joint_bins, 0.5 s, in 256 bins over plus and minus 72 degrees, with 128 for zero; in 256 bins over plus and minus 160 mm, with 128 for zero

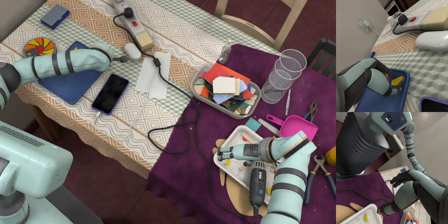R joints 102 70 -96 68 -61 104 41, 550 -276 171, 1 13 -99, -45 89 11, 61, tips 12 3 105, 18 76 105, 3 76 105. L joints 56 46 -39 88 69 -127 140, 605 312 16, 0 0 -100, -50 -87 -1, 12, tips 13 -22 105, 12 -57 106, 5 -36 62. Torso joints 167. Base. Camera 134 -292 1155, 38 23 -90, 63 -77 7

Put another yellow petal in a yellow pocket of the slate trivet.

128 128 128 128 128 128 128 194 128 128 128 128 128 128 128 128 128 128 128 128 128 127 129 128 14 128 124 128 129 133 128 128 128 128 128 128 128 128
